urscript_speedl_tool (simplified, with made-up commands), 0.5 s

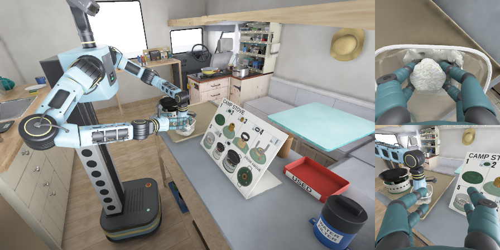R -93 418 775, 54 26 80, 83 0 -56, 74, tips 18 -27 131, 19 63 131, -19 63 131, -19 -27 131. L -59 609 993, 0 100 0, -47 0 -88, 40, tips 19 10 131, 19 -46 131, -19 -46 131, -19 10 131. Base. Camera 637, -3 51 86, 100 6 0

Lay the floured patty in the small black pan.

right: speedl(in_tool([0.000, 0.000, 0.000, 0.00, 0.00, 0.00]), a=5)
right: rq_move(86)
right: set_thumb([0.000, 0.000, 0.000])
right: set_index([0.000, 0.000, 0.000])
right: set_middle([0.000, 0.000, 0.000])
right: set_ring([0.000, 0.000, 0.000])
left: speedl(in_tool([-0.003, 0.001, 0.001, 0.00, 0.01, 0.14]), a=5)
left: rq_move(170)
left: set_thumb([0.000, 0.000, 0.000])
left: set_index([0.000, 0.000, 0.000])
left: set_middle([0.000, 0.000, 0.000])
left: set_ring([0.000, 0.000, 0.000])
set_base([0.000, 0.000, 0.000])
